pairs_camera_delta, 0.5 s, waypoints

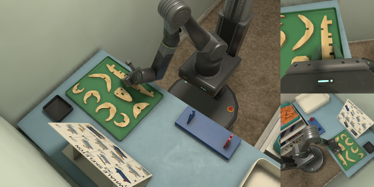R -83 -90 1433, -47 -2 88, 67 -66 35, 39. Base. Camera 1185, -7 -52 -85

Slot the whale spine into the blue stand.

position x=+0 y=-19 z=-32 rotation rx=-0.5 ry=+0.8 rz=+0.6 grip=-12 | base forward=+0 left=+0 turn_left=+0.0
